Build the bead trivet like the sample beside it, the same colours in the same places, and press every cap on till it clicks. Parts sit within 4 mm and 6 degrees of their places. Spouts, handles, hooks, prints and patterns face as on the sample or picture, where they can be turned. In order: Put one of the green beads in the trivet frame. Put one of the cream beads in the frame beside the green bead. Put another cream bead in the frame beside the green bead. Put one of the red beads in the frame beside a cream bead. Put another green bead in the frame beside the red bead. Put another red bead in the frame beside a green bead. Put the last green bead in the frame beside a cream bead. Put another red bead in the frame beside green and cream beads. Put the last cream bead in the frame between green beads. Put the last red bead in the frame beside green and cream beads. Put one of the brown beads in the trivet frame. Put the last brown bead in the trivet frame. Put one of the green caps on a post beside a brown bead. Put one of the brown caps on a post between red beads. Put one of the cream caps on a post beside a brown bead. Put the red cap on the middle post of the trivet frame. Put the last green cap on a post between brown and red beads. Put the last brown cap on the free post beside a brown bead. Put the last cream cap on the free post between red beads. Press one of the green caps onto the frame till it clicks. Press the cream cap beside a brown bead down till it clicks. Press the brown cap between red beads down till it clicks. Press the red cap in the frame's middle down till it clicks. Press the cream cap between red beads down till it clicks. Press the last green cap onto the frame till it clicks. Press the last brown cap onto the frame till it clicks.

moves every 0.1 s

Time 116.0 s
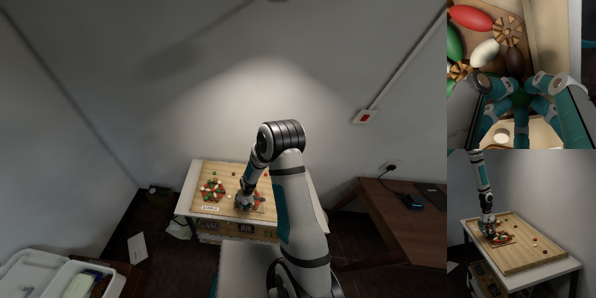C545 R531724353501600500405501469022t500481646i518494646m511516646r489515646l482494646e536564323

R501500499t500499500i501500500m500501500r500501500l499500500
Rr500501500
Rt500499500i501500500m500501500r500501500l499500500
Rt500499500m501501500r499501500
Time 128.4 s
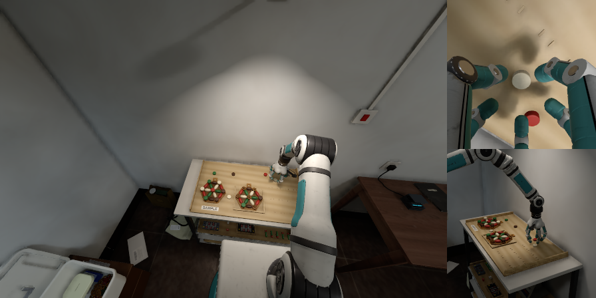C545 R593721402500600500404500527058t500463646i535489647m522530647r478530646l465488646e573586333

R500519499t500505500i494502500m496495500r504495500l505502500
R501521499t500508500i491503500m495492500r505493500l508503500
R501515500t500510500i490503500m494491500r506491500l510503500
R500509499t500511500i489504500m493491500r507491500l511504500
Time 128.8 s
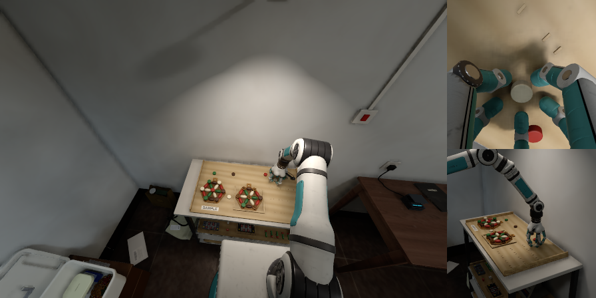C545 R594729402500600500404500527042t500471646i527491647m517523647r483524647l472491646e573592335

R500505499t500511501i489504500m493491500r507490500l511504500
Rt500509501i495502500m496495500r503496500l505502500
Rt500504500i495501500m497496500r503495500l505501500
Ri496501498m498497498r502497498l503501498
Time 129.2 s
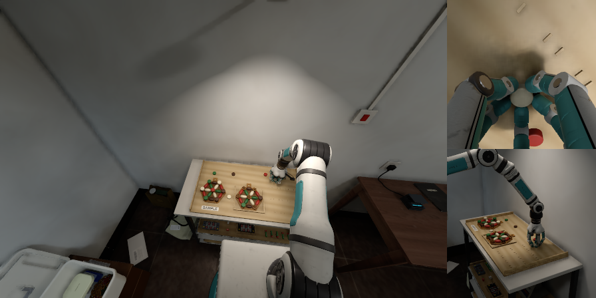C545 R594730403500600500404500527024t500480647i519494647m512517648r488517648l481494647e574593336

Rt500504497i492502496m495493496r505493496l508502497
Rt500507496i490503494m493491494r506491494l509503495
Rm494492495r506492495
Rt500506497
Ri491503496
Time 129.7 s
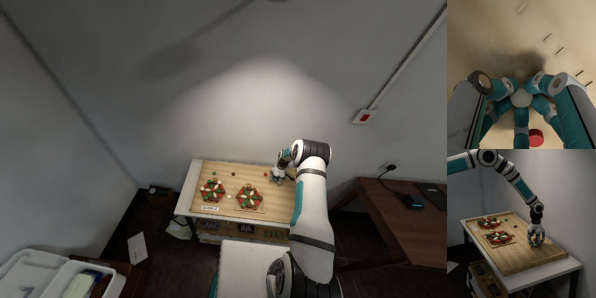C545 R594731402500600500404500527022t500481646i518494646m511515646r489515646l482494646e573593336

R500498498
R500490498
R499480498
R493473496
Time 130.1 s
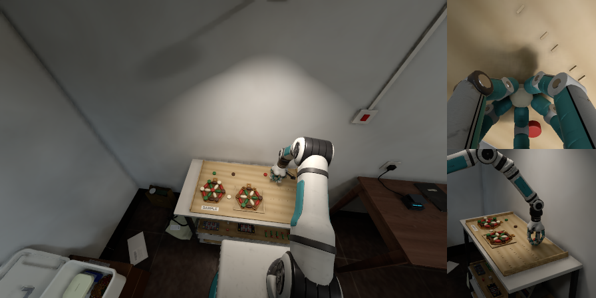C545 R593727402500600500404500527022t500481646i518494647m511515646r489515646l482494646e573590334

R485474491
R475480487500501500500
R467487483
R461492480500501500500
